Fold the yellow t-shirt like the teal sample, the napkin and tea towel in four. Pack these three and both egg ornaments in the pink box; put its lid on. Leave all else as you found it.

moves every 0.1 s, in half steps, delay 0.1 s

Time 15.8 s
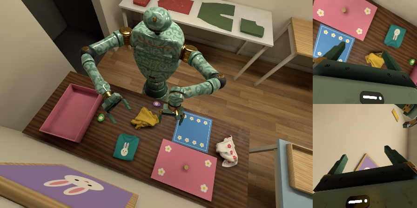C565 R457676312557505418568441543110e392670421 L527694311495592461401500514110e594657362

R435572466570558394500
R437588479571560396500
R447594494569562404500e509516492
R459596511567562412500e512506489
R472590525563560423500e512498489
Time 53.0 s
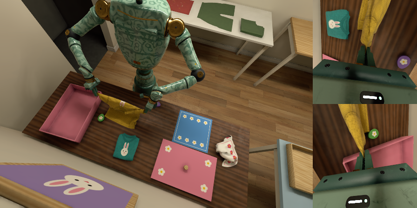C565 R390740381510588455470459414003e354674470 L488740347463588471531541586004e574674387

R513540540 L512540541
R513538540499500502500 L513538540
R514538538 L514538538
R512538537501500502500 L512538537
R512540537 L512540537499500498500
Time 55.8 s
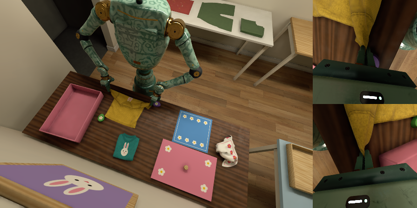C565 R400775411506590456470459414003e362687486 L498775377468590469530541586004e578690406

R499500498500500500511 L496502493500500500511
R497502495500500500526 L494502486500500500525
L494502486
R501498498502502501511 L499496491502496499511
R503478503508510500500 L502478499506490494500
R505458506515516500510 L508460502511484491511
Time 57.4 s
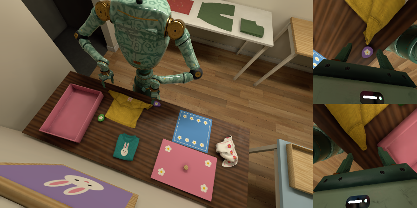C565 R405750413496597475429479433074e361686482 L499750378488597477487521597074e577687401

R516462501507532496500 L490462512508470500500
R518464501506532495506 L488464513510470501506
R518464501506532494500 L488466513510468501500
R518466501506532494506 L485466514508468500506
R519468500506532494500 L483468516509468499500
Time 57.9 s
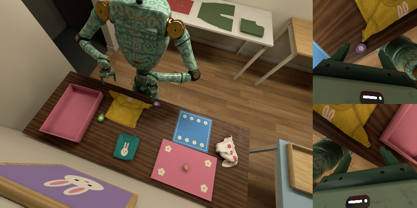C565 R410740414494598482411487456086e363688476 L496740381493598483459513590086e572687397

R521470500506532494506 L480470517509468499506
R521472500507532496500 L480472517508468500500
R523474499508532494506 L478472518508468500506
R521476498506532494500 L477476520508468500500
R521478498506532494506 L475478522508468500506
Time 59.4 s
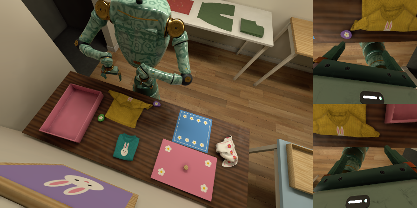C565 R421728413498600495400499509110e366687460 L485728390498600496417501556110e557686387

R500522500e476486476 L499522502e501490471
R500538500e475496473 L501538498e501494463
R500548500e480508477 L501548498e502504467
R500554500e485518481 L500554500e499514475
R500548500e488522484 L501548502e498520479
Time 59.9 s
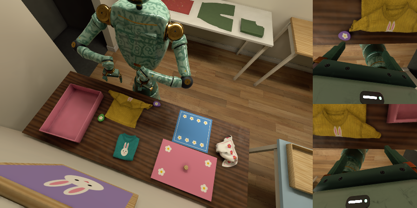C565 R421737413498600495400499509110e362686456 L485737390498600495417501556110e557685381

R500542500e490524484 L500542500e498522480
R500538500e490526484 L500540500e498524480
R500538500e490528484 L500538500e496524480
R499542502e490528484 L502542501e496524480
R499544502e491526483 L502544501e494522479
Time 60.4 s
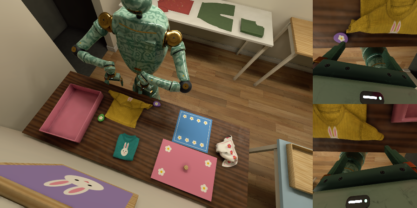C565 R421749413498600495400499509110e359693452 L485749390498600495417501556110e556691375

R500536500e491522481 L500534500e492518477
R500522500e489514480 L500520500e491508476
Re494500486 Le493494483
hold
hold
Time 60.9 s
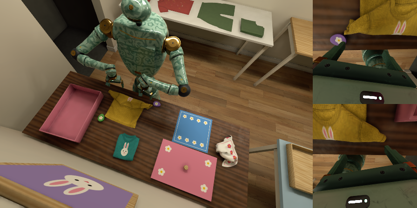C565 R421755413498600495400499509110e356698447 L485755390498600495417501556110e554694369

hold
R502500501
R501502496501496498494 L497502497502502501494
R500506485504486493500 L491506489508512502500
R501510477509478490494 L486510483513522504492
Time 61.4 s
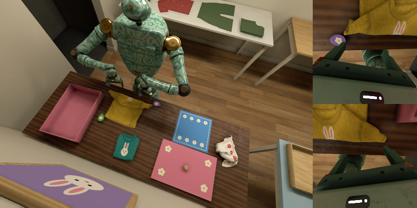C565 R421756412500600496400500506104e356697447 L484755390498600497418500557104e554694370

R500510473510474488500 L484512478515526505500
R500510473510472486494 L484512478515528505494
R500510473510474486500 L483510480515528505500
R499512475508474488494 L483510480513526504494
R499510475508474488500 L484510478513526504500
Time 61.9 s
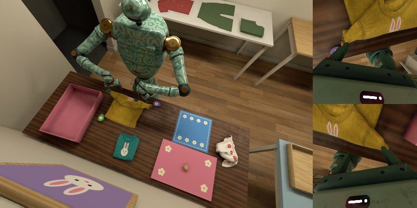C565 R421758405511599506402512483086e357698446 L480758384496599512434488575086e554695370

R499510475510472488494 L484510478515528505494
R500510473510472488500 L484510478515528505500
R500510473508474488494 L486512479515526505494
R497510474508474488500 L486510479515526505500
R499510475510472488494 L486510479513526504494
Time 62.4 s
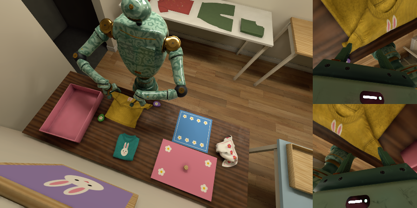C565 R421761398519596518411525461074e361699441 L476761378497596527455475586074e549697370

R499510475510472488500 L486510479513528504500
R497510474510474488494 L486510477515528505494
R497510474510474488500 L486510479515526505500
R497510474508474488494 L486510479513526504494
R497510474508472488500 L487510479513526504500
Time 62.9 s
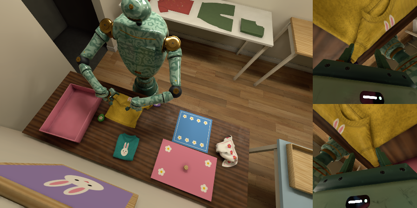C565 R420764391524591533428539443056e368701433 L472764373502591541479461589056e540699370

R497510474510472488494 L486510477513526504494
R497510474510474488500 L486510477513526504500
R497510474510474488494 L486508477513526504494
R497508476508474488500 L486508477513528504500
R498506479507476490500 L489508480511524504500
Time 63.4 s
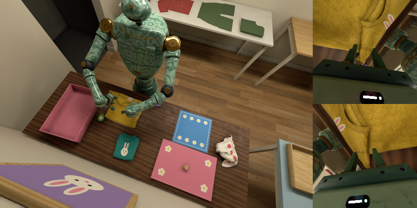C565 R419767383524585547449552432044e379702424 L468767366510585551502448585044e526701371

R498504487504486495500 L495504490508514502500
hold
L500500500
L500500500
hold
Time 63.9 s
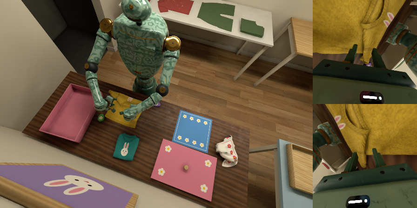C565 R419768381523583551457556429044e386702419 L467768364514583555511444582044e517701372

R501500504498502501500 L501500502496498501500
R504502514487506509500 L503502511483494501500
R508504521477510514500 L504504520472490502500
R509504524473512515500 L506504523470488503500
R508504521474512515500 L506504521472488504500
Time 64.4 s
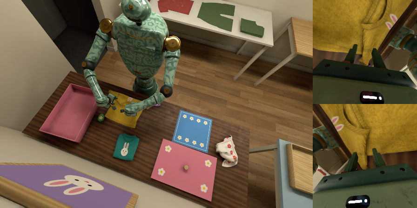C565 R420769384519590540450544426044e379703424 L467769367510590543507456590044e525701371

R507506517474512515500 L505506516472488504500
R506506514474512515500 L504506514469488505500
R504506514474512515500 L503506511469488505500
R503506511474510515500 L501506509470488503500
R502506507473510515500e490514524 L501506504470488503500
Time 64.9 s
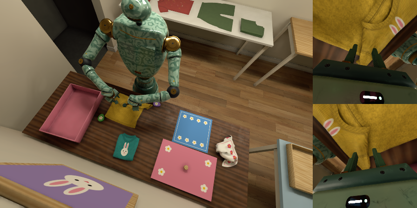C565 R422770388508598516437517425044e371705433 L468770370503599517498484599044e537702371

R501506502475510513500 L501508502474490503500
R503510503484508510500 L501510502482494503500
R501512502 L499512504491498501500
R501518502498500501500 L499518504
R501522502 L501522504
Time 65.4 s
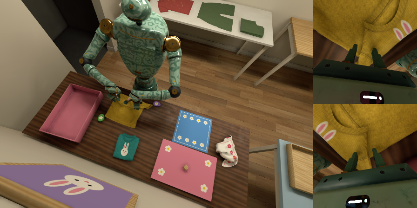C565 R422773389500600501431501427044e369707437 L468773371500600500492500600044e539704372

R501526502500500500500 L501526502
R501524502 L499524502
R502514501
R500504500 L502504501
hold
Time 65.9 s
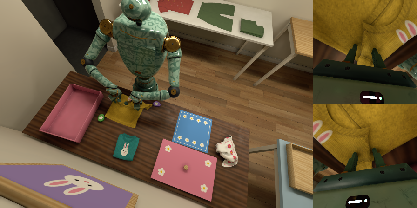C565 R422778389500600501431500427044e371710439 L468778372500600500492500600044e539707374

hold
R500500500500500500491 L500502500500500500492
hold
hold
R500500500500500500503
R500500500500500500495 L501502498498500499494
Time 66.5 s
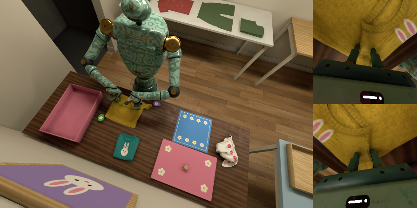C565 R422778389500600501431500427035e371710439 L468778372500600501492499600036e539707374

hold
hold
L502502499
R500500500500500500493 L502502499500500500493
hold
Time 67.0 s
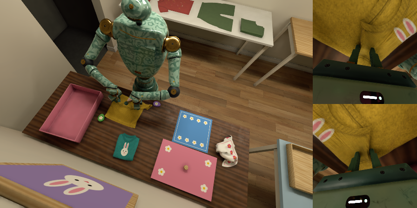C565 R422778389500600501431501427023e371710439 L468778372500600500492500600023e539707374

hold
hold
R500500500500500500494 L501502498498500499494
hold
hold
hold
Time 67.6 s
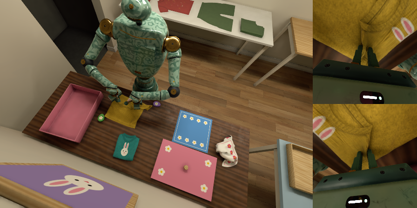C565 R422778389500600501431501427017e371710439 L468778372500600500492500600018e539707374

R498500499499500502493 L502502499498500499493
hold
R500500500
hold
R500500500500500500497 L502502499500500500496
hold
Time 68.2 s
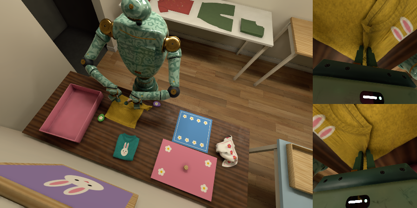C565 R422778389500600500431500427010e371710439 L468778372500600500492500600011e539707374

L502504499500500500503
hold
L502502499
R500500500500500500495 L502502499498500499495
hold
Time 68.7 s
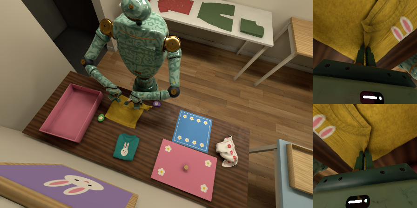C565 R422778389500600500431500427005e371710439 L468778372500600500492500600006e539707374

hold
hold
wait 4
R501490504502496499500 L503492503504502499500
R502480507507492498500 L505482506507506498500
R504476507509490497500 L504476507507510496500
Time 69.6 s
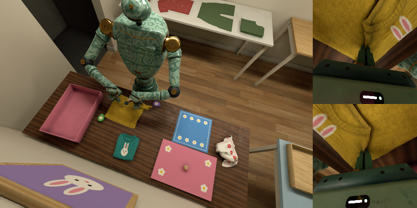C565 R422778390500600501432501427003e371710439 L468778372500600501492499600003e539707374

R505476510509490497500 L503476509509510497500
R503474511507492496500 L503474509509508497500
R503476509507492496500 L504476507509508499500
R503486505 L502486507
R501494502 L501494502502502499500
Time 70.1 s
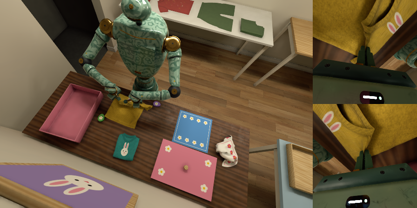C565 R423771392503600509439509421003e369706437 L469771374503600509501491600003e539703372

R499498502502500501500
hold
R500500500
hold
R501498502500498500500 L499498502500502500500
R503486509498492499500 L503488509498508501500
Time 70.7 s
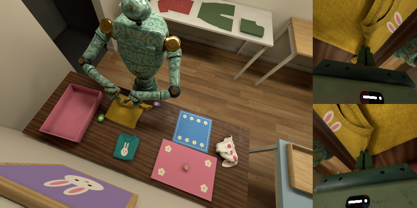C565 R423771392503599510439510421003e369706436 L469771374503599510501490600003e539703371

R505472518496484501500 L507476517495516503500
R508468523496480501500 L508472521495518503500
R509472526496480501500 L509474524497520503500
R508478528496480501500 L509478526497520503500
R510480530496482501500 L511482526498520501500
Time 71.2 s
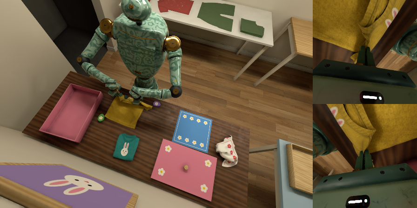C565 R425765396502600507450507414003e367704437 L471766378502600506514494599003e541701370

R512484531496482501500 L510486528496518501500
R513486533496484501500 L512488531495516503500
R512490535496484501500 L511490533495516503500
R512494537496484501500 L512494535496516501500
R512498535496484501500 L512498535496516501500e505512506
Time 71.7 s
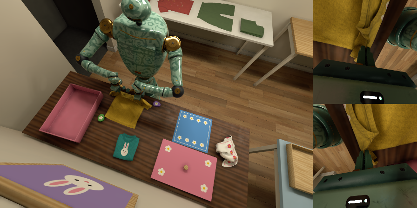C565 R428761405500600502464502407003e364703439 L474762386500600501530499595003e544700370

R512504535496484501500 L511502533496516501500
R512510535497484503500 L511510533496514501500
R512516535497486503500 L511516533496514501500
R511522533495486503500 L512520531496514501500
R508522528496486501500e506524523 L508518528496514501500
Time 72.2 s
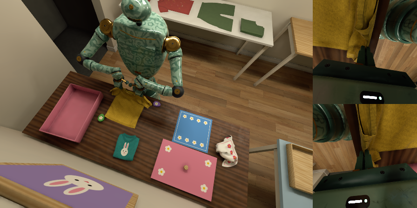C565 R430762413499600498477498403003e364706442 L476763394500600498542502591003e545703372

R509522526498488501500 L509520526498512501500
R508522521498492501500 L508520521498510501500
R507522519498492501500 L507522519498508501500
R507522519498492501500 L505522516498506499500
R505524516498494501500 L504522516498506499500
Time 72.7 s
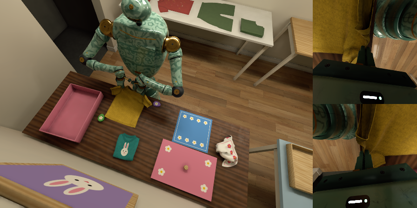C565 R433769420498600495487495401003e366711447 L479769401498600494552506585003e546708375

R506526514498494501500 L504524514498508501500
R505528512498492501500 L505526512498508501500
R503526509498492501500 L503526509498506499500
R503516505 L500516506498504499500
hold
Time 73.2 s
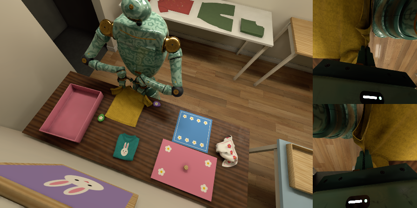C565 R434776424497600493494492400003e367715450 L480776404498600493557507582003e546712378

hold
L502498501
hold
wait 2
R500498506500500500511 L503500505500500500511
R503498511500500500526 L503500511500500500526
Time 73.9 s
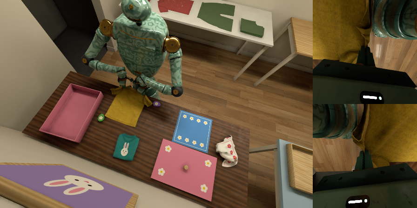C565 R435776424497600492494492400003e368715450 L480777405498600492557508581004e546712378

R504500514 L504500514
R505500512502500501531 L504498514500500500505
R505492512504502499500 L505492512504498499500
R503484511507504498512 L505484512507496498504
R501474509507504496500 L505474510507494498500
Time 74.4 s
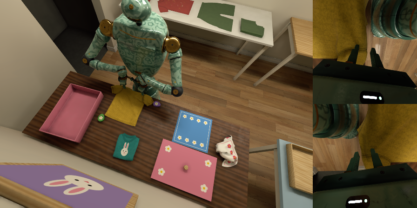C565 R436775427497600495493494400039e368715451 L481776408498600494557506582038e546713379

R500466508507506496506 L505466510507494498506
R500464506507512498500 L505464506507488498500
R498466501504520499508 L504466501505482497508
R496468499502526499500 L502468499502474499500
R492470498502530501508 L502468494502470501508
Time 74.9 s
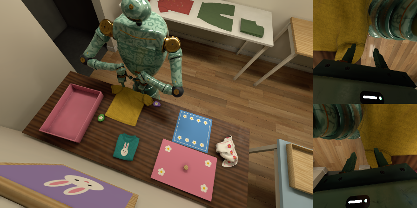C565 R435767428500600500481500402053e366712448 L482767409500600499547501588052e546709376

R491470495500532500500 L502470492500468500500
R490470491500532500508 L503470490501468498508
R488470490500530500500 L503470490501468498500
R488470490500532500508 L502470488500468500508
R488470490500532500500 L502470488500470500500
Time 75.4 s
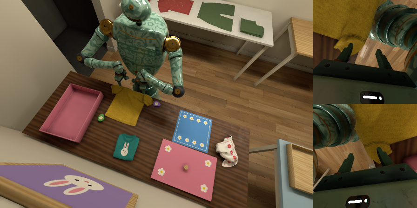C565 R433760427500600500456500410069e363707446 L483760407500600500521500598068e546703372

R491468489500532500506 L502470488500468500506e501480490
R491470489500532500500 L501470490500468500500e500482492
R491472489500532500503 L501470490500468500504
R493470489498532499500 L499470489498468499500
R493470489498532499504 L502472488498468499504
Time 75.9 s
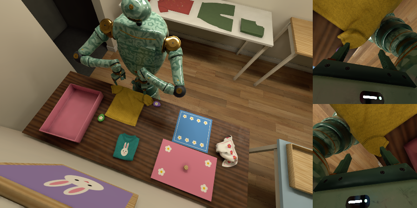C565 R430751424500600500429500429086e360701443 L483751404499600500489500599086e547697369

R493472489498530499500 L502472488499470502500
R493472489498530499505 L502472488499468502504
R493472489498532499500 L500472487498468499500
R491472489500532500503e494478494 L500470487498468499504
R491472487500532500500 L500470487499468502500
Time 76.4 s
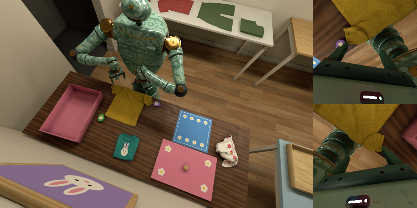C565 R428743421500600498412499453098e358694441 L483743400499600498461501592098e547690366

R493470488498532501504 L500472487499468502504
R493472488498532501500 L500474485498468501500
R493472488498532499504 L500472485498468501504e502476494
R491472487498532499500 L500472487500468500500
R493472488498532499504 L500472485500468500504
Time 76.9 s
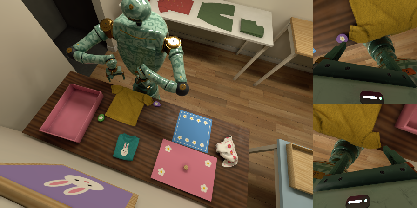C565 R426736417500600497402499481106e357687438 L483736397498600497435501576106e548682364

R494472486498532499500 L501472484498468501500
R493474488498530499500 L500476485498472501500
R496484493500518500500 L500484494500482500500
R499494498500506500500 L499494498
R500500500
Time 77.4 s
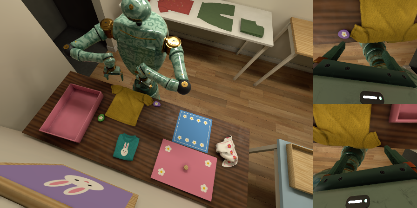C565 R424730414499600496400499504110e355679437 L483730394498600496419501559110e548675363

hold
R501500498500498500494 L499500498500502500493
R494502477502486501500 L494502479500514500500
R489506455502474501489e504518501 L486506458500526500494
R485508445502470501500e506522502 L483508447502530499500
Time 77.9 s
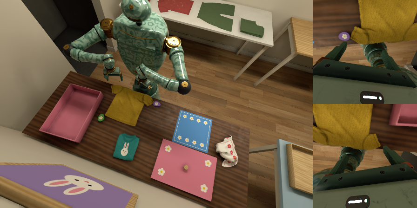C565 R423731411499600496400499497097e356680437 L482731390498600496424501564097e549675363

R483508445502470501493e507520498 L483508445502530499493
R485508445502468501500 L483508445500532500500
R485508445502468501493 L483508447500532500493e495522503
R485506445500468500500 L482506444501532498500e489522503
R485506445500470500494 L481506446501530498494e487520502
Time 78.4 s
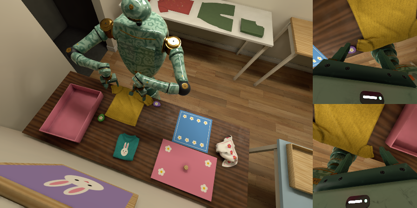C565 R419733396500600499405499469083e358685435 L477733376499600498445501584083e549680364

R485506445502468501500 L481506446500532500500e487514502
R485508447502468501493 L483508447502532501493
R486508443500470500500 L483508447502532501500
R487508448500472500500 L484508451500528500500
R491504468500482500500 L491504468498518499500
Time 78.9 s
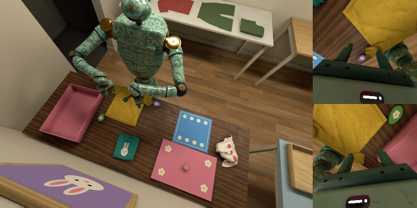C565 R415735381500600500418500443070e362688431 L472735361500600501471499596070e545684364

hold
L499498502
hold
hold
hold
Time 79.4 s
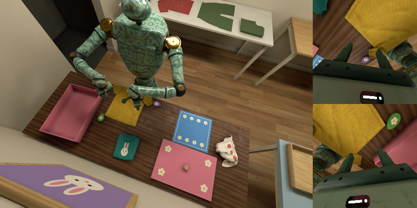C565 R414735378500600500421500439070e364689430 L471735358500600500477500597070e543685364

R500502500 L500504500
R500514500e492494493 L500514500e500496492
R500532500e485496487 L500532500e501500484
R498546499e483508486 L501546498502500501500e501512482
R500554500e487518488 L500554500e501524484
